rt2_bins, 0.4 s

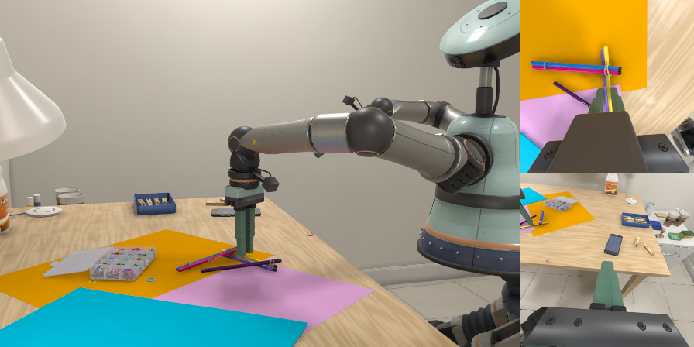R 489 -46 172, 59 60 -54, 71 -70 -1, 0. L 426 462 33, 0 -1 -100, -22 -98 1, 14. Camera -229 1531 417, 49 -85 -17, -87 -50 0

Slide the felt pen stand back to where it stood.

0 128 128 128 128 128 128 253 123 135 135 128 128 169 202
